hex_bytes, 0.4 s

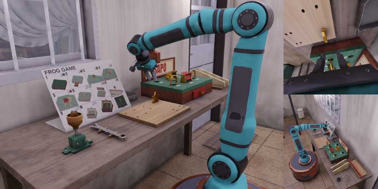R 50 288 1315, 34 86 38, -75 0 66, 35. Base. Camera 1224, -1 28 96, 100 3 0

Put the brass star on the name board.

9AE7699147F68107E9AEA800800800
